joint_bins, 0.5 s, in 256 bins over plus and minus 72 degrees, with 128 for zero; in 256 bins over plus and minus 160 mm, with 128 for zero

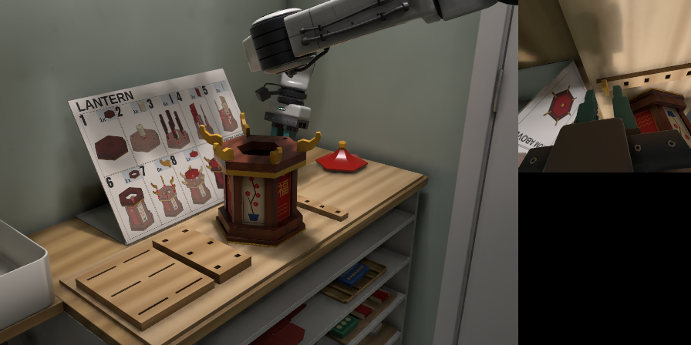R joints -18 70 94 68 -61 -93 36, 842 -129 89, 0 32 -95, -100 0 0, 24. Torso joints 522. Base. Camera 91 784 527, 62 -69 -38, -75 -66 -1

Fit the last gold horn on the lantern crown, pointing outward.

127 124 132 123 130 135 131 66 128 128 128 128
